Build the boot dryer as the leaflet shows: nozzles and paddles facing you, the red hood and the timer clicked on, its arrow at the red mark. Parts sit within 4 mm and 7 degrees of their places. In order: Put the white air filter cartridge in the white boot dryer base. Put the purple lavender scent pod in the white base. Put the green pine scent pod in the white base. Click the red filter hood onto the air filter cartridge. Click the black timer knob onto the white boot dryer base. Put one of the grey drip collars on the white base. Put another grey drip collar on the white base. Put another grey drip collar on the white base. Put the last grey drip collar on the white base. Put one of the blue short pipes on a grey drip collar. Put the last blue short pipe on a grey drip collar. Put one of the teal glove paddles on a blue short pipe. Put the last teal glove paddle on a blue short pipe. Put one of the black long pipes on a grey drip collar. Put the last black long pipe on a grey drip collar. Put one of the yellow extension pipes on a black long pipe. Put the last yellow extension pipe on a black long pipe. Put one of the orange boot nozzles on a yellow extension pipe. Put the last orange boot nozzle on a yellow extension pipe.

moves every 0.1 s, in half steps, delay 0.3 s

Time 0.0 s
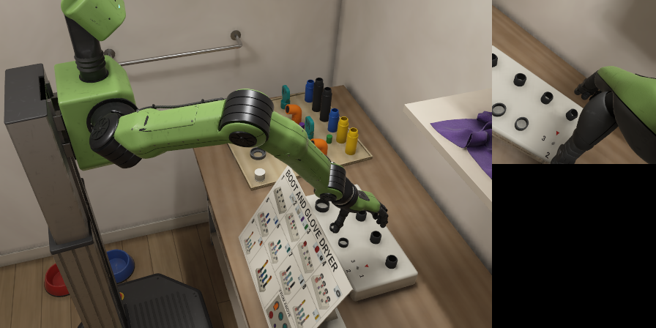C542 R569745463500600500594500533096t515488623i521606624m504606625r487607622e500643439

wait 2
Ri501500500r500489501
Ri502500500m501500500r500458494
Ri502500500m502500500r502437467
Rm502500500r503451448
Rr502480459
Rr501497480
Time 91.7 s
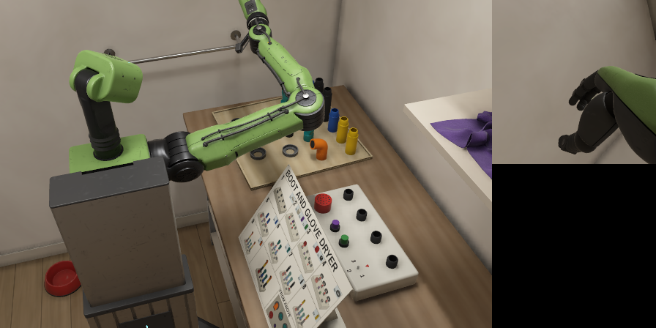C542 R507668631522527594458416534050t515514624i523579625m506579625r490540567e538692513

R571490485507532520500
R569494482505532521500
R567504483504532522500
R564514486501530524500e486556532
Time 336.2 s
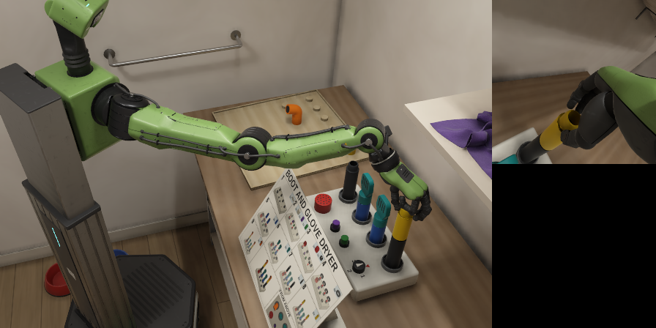C542 R597728458509600495578490438034t515522624i524571625m507572626r490540565e503702488

hold
Ri500495500m500495500
Rt500498500i500495500m500496500
Ri500495500m500501500
Rm500501500
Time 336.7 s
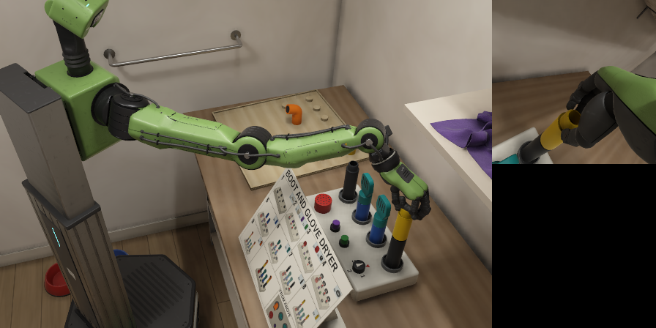C542 R597728458508600495578490438027t515525624i524567625m507567625r490540566e503702488

Rt501515497i498494498m499494498r500500499
Rt502526493i498490496m499488496r500500497
Rt501517496i498493498m500493498
Rt502519495i498490497m500492497r500500497
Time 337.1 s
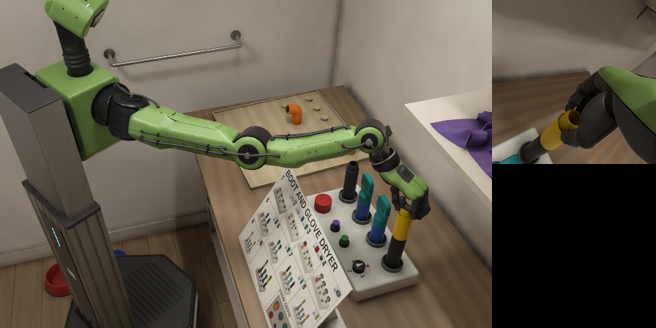C542 R597728458509600495578490438026t515523624i524563626m507566625r490540566e503702488

Rt502522493i498488496m500490496r500500497
Rt502524492
Rr500501497
hold
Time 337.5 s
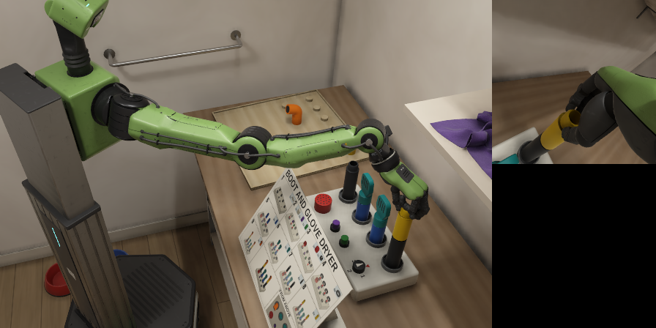C542 R597729458508600495578491438022t515527624i523563626m506564625r490540562e503702488

Rr500501497
R500502500
R502508500
R502516501m499489495r500501499
R502522501499500502500t502526491i498486495m499487495
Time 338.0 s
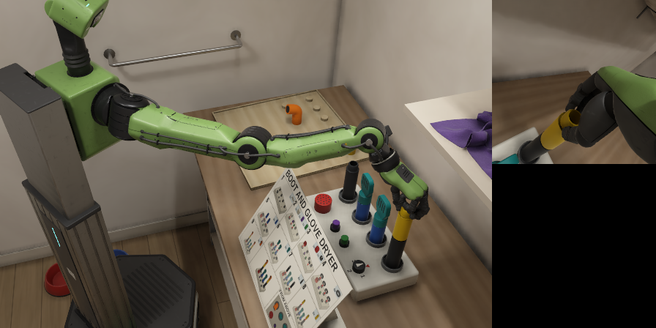C542 R597729458508600495578491438021t515527624i524563625m506564625r490542558e503702488

R502530500t503529489i497484494m499486494r500501499
R504534499501500504500t504532487i497483493m500484493
R506536501501502504500t504532487i497484494m500485493
R506538499
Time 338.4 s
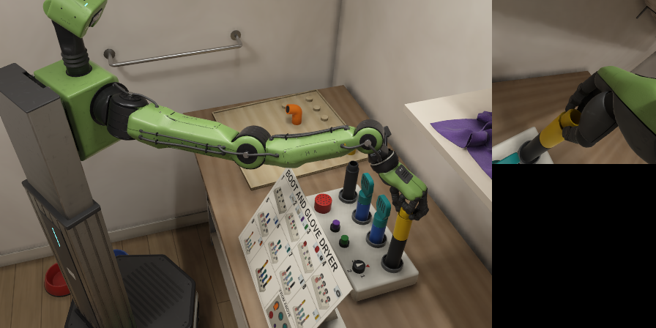C542 R596729458509599495578490438021t515528624i524563625m505564625r490543556e503702488

R508540498
hold
R509532496499500504500
R509520496
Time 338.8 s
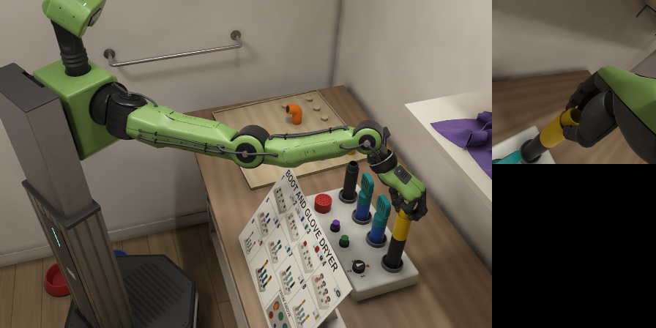C542 R596730459509599495577490437019t515530623i524564625m506565625r490543556e503702488

R507512496499498502500
R508504498
R504502499500500500500
R502502500
hold
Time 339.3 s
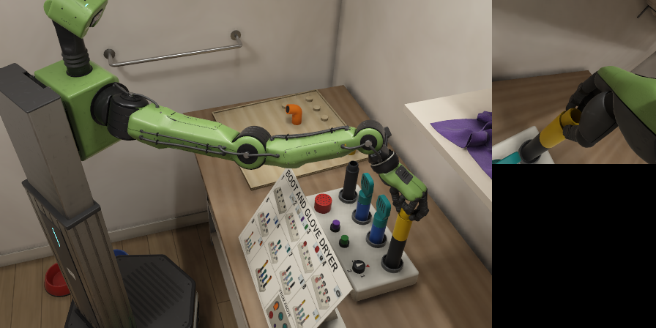C542 R597730459508600495578490438020t515530623i524564625m506565625r490543556e503702488

hold
R500506502
R501510504500500502500
R501512504
R500514502
R502508501
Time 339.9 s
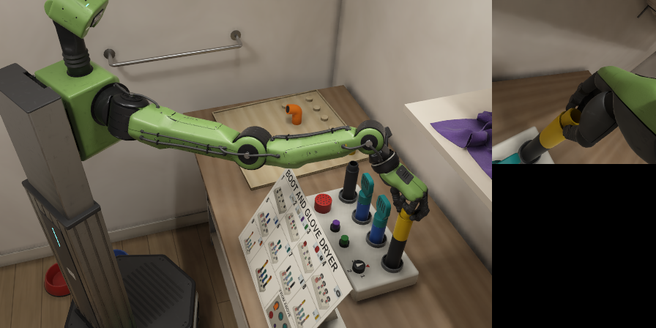C542 R597730459508600495578491438020t515529623i524564625m506565625r490543556e503702488

R502502500
R502500500
hold
hold
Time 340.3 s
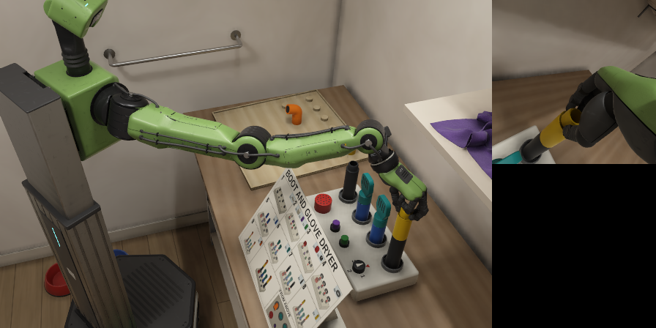C542 R596730459508600495578491438020t515529623i524564625m506565625r490543556e503702488

Rt503524492i498487496m500488496
Rt502518495i499490497m500491497
Rt501507498i499496499m500496499
Rt500500499i500501500m500501500
Rt500499500i500502500m500502500
Rt500498500i500503500m500503500
Rt500497500i500504500m500504500
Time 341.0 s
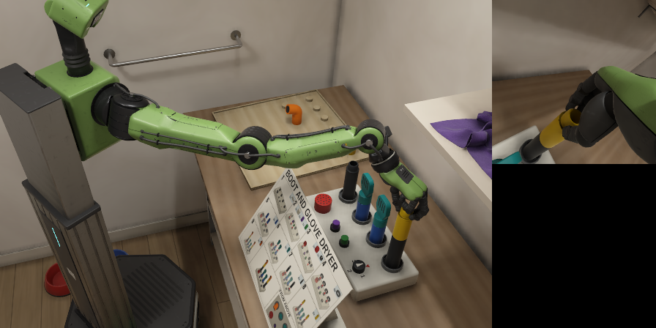C542 R597730459508600495578491438022t515528624i524565625m506565625r490543556e503702488

Rt500492500i500508500m500508500r500498504
Rt500491501m500506500r500499505
Rt500495501r500499505
Rm501501500r500499506
R500496502t500501500
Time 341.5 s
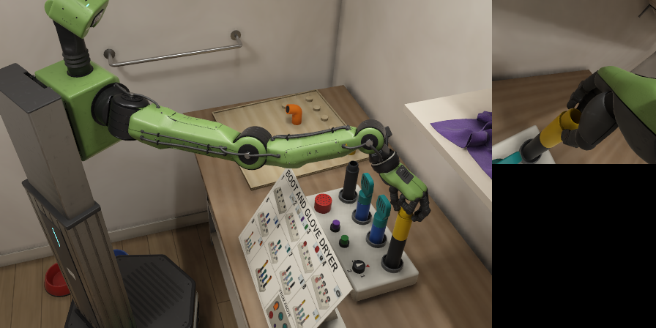C542 R597730459507600495578491438036t515521624i524572626m506573625r490542558e503702488

R500478500500494500500r500499503
R500458498500486500500r500500502
R496450491498484500500r500500501
R492450483494484499500t500498500i500503500m500502500
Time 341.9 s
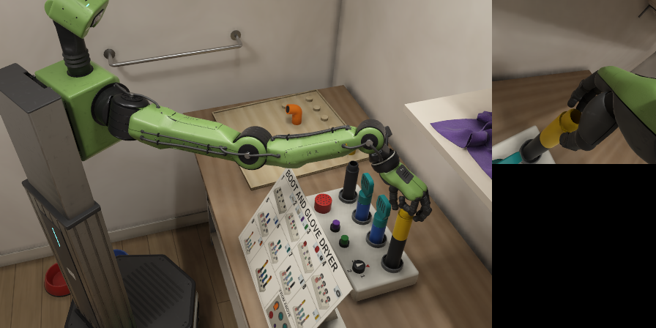C542 R597729459507600495578491438041t515518624i524575626m506575625r490540565e503702488

R481458465488492503500
R469468448485502506500
R454470443483512508500
R440466448482518510500
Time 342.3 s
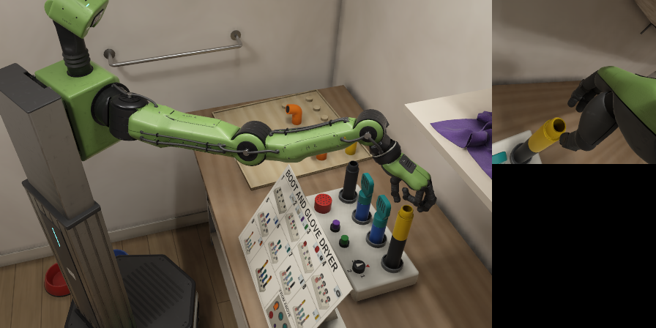C542 R596719456508599493585490448043t515518624i524576626m507576625r490540566e503697487

R435464462484518512500
R435464477489518513500
R441470487493514512500
R453476495496512511500
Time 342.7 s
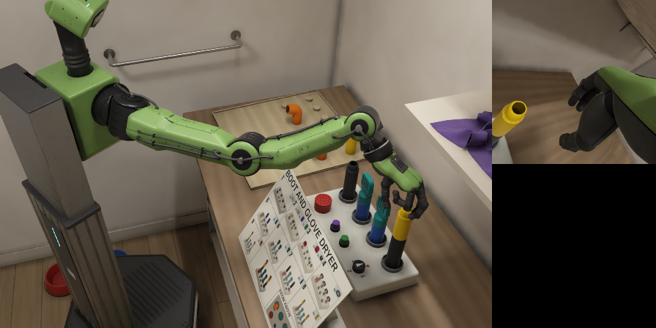C542 R584712444500598480580488442045t515517624i524577626m507577625r490540566e500700480

R473486498
R490496500
hold
hold
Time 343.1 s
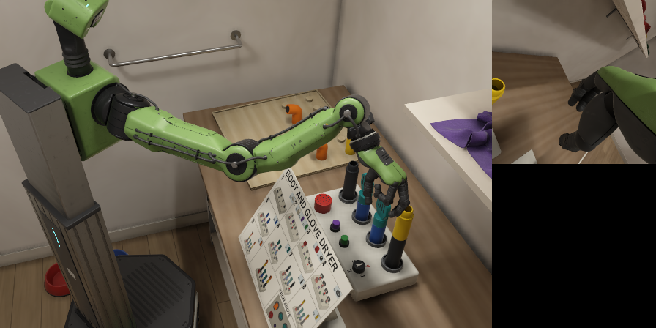C542 R573705441491597476575491434045t515517624i524577626m507577625r490540566e497700474

B500500501
B500500509
B500500523
R501500506 B500500533
R502500508498500500500 B500500530
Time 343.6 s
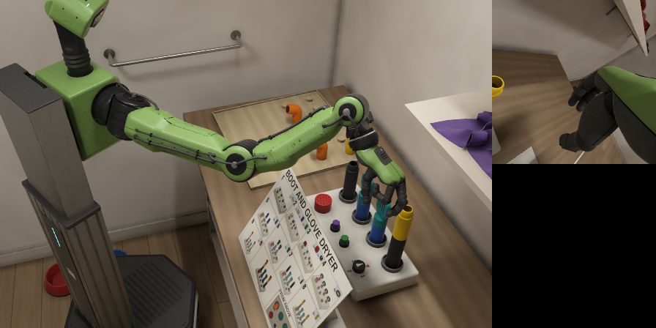C542 R572705441490597476575492434045t515517624i524577626m507577625r490540566e497700474

B500500515
R497498494
hold
hold
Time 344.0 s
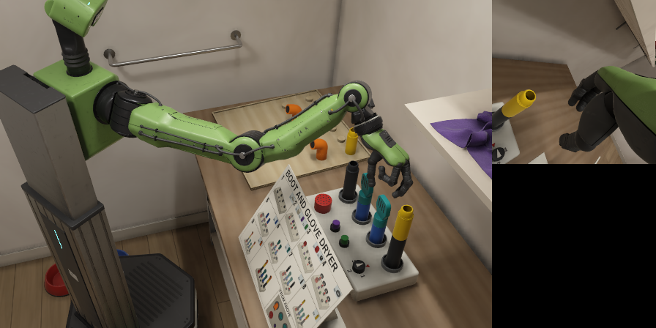C542 R579705458492596475580491440045t515517624i524577626m507577625r490540566e501700484

hold
hold
hold
hold
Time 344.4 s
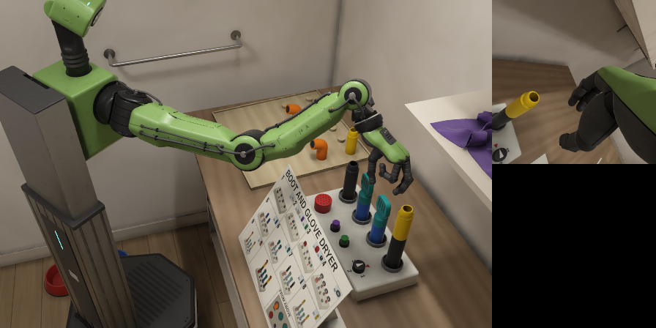C542 R579705457492596475580491441045t515517624i524577626m507577625r490540566e501700484

R502508526500496502500
R506518556501492506500
R508530580501490508500
R508536590501488508500
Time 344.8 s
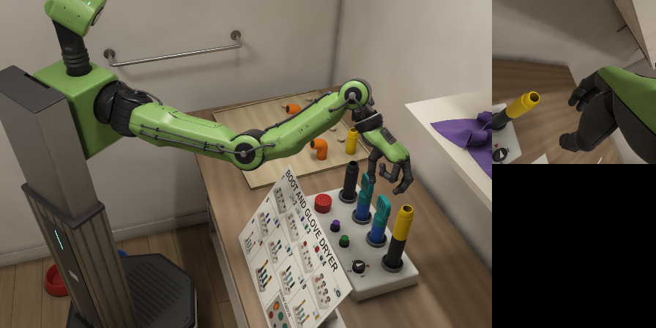C542 R579705458492596475580491441045t515517624i524577626m507577625r490540566e501700484

R509536596503486506500
R508536596503484506500
R509538598505484505500
R507538598505484503500
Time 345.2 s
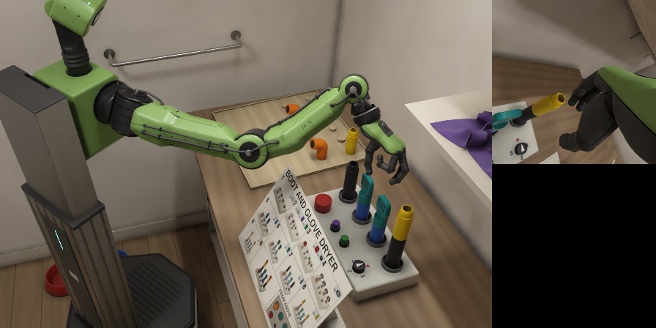C542 R581711473489596475585496447045t515517624i524577626m507577625r490540566e504705490

R507538598505484503500
R509538598506482501500
R509536598506482499500
R507536598508482499500
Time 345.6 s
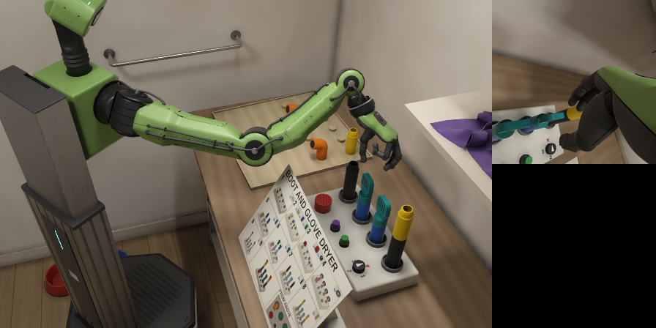C542 R583720495489596476590500457045t515517624i524577626m507577625r490540566e505711500

R509536598508482499500
R509534598510482497500
R509534598510482497500
R511534597509482495500
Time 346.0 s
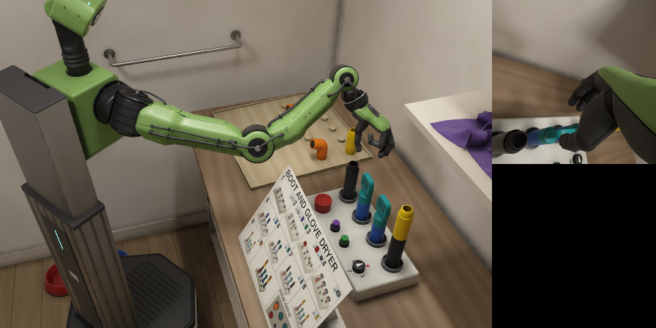C542 R584728516491597479595502470045t515517624i524577626m507577625r490540566e505717511

R511534597511482494500
R511534597511484494500
R511534597513484492500
R509534598513484492500
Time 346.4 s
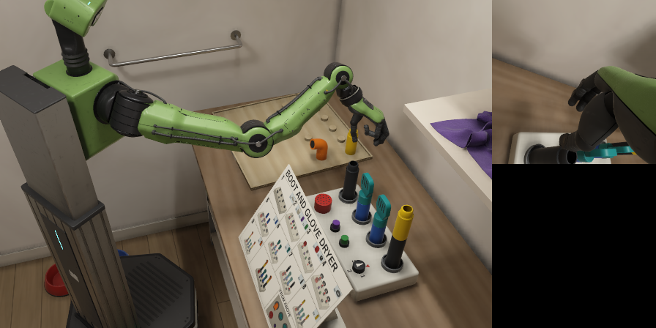C542 R587736538497599484599501484045t515517624i524577626m507577625r490540566e504721522

R509536598513484492500
R509538598513484492500
R506544594513484490500
R504546590513486490500
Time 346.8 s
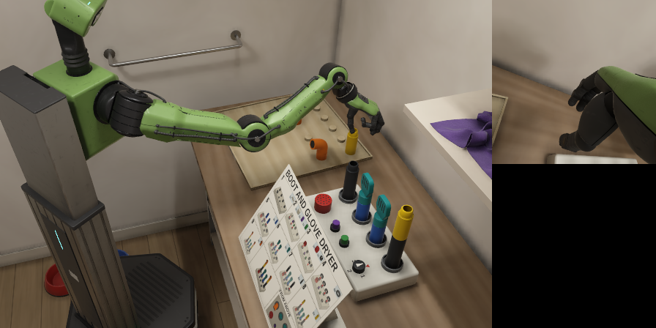C542 R589744559503600493600497496045t515517624i524577626m507577625r490540566e502724532

R502548581513488492500
R502546566511490494500
R499542547507492495500
R499532531506494497500
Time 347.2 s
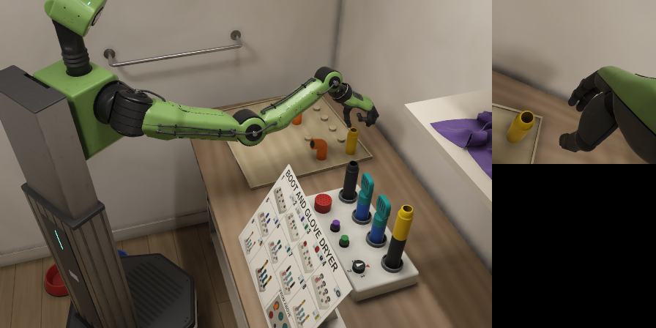C542 R590753580509599504599490507045t515517624i524577626m507577625r490540566e499726541

R500518514
hold
hold
hold
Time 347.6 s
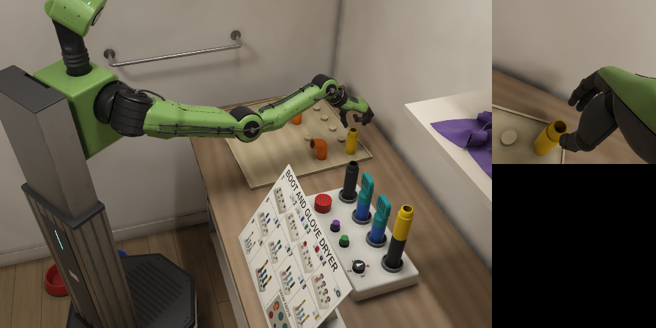C542 R590762591512599510598486513045t515517624i524577626m507577625r490540566e497727546

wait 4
R500512500
R502526500t500505500i500495500m500496500
R502532500500498500500t500506500m500495500
R500530500i500494500m500495500
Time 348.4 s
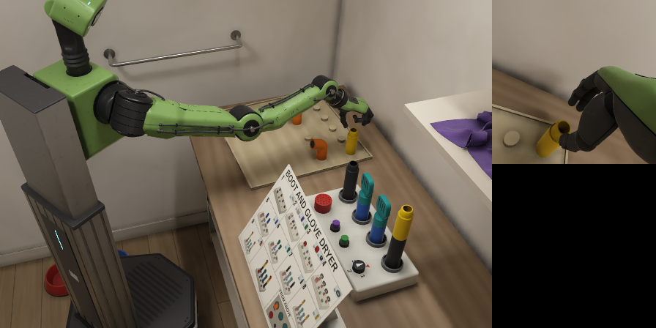C542 R591763592512599511598486513045t515517624i524577626m507577625r490540566e497727546

R498526500t500504500i500494500m500495500
R498518500t500504500i500494500m500495500
R500510500t500504500i500494500m500495500
Rt500504500i500494500m500495500
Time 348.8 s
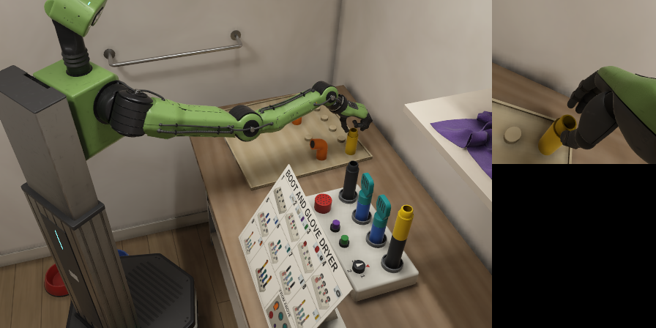C542 R591769592512599511598486514035t515522624i524572626m507572625r490540566e497727547

Rt500505500i500494500m500495500
Rt500499500i499499500m500498500
Rt501514497i498493498m499495498r500500499
Rt503527491i498487495m499489495r500500497
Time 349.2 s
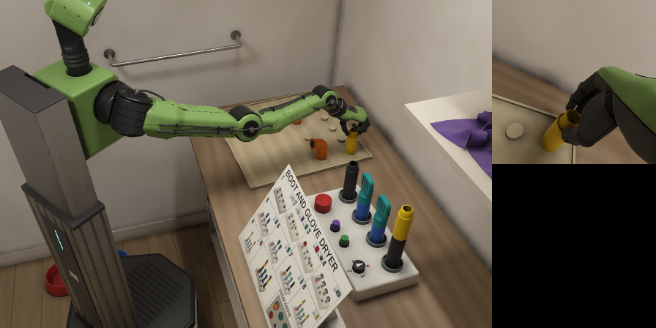C542 R591772592512599511598486514025t515525625i524565626m507566625r490540566e496728547

R500496498t504536485i498482493m499485493
R499474496502504498500r500500497
R500448488504508499500t505534486i496481493m500483493r500500497
R499432464506518501500
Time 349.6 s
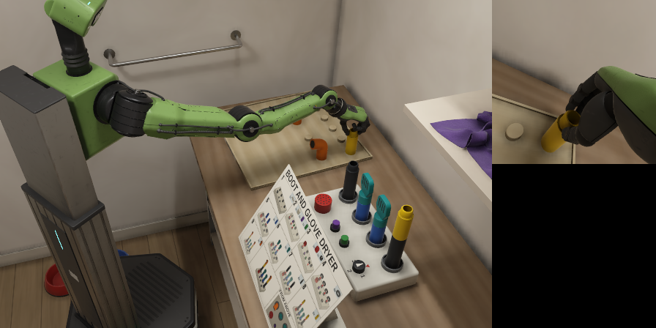C542 R591772592512599511598486514022t515527624i524564626m506564625r490540565e496728547

R495428440506526501500r500500497
R494436420506532501500
R493444412505534503500r500501497
R493452412503532504500
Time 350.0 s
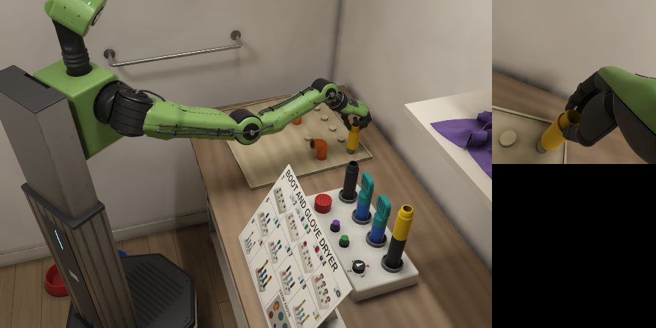C542 R591762588513598513599486506021t514528624i524563625m507564625r490540561e497730543

R492458418501530504500
R491466429501526504500r500501499
R492474445500520502500
R495486468500512502500
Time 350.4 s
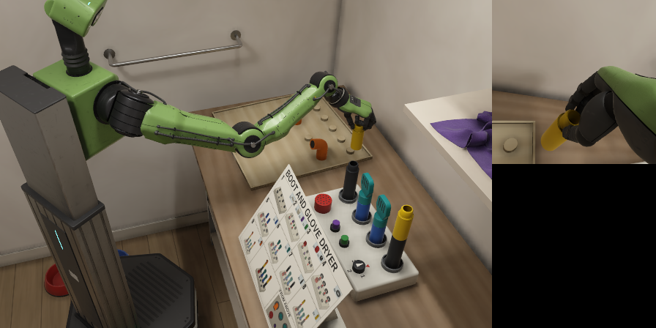C542 R590750570515598513597487482021t514528624i524563625m507564625r490541558e499732532

Rr500501499
hold
hold
hold
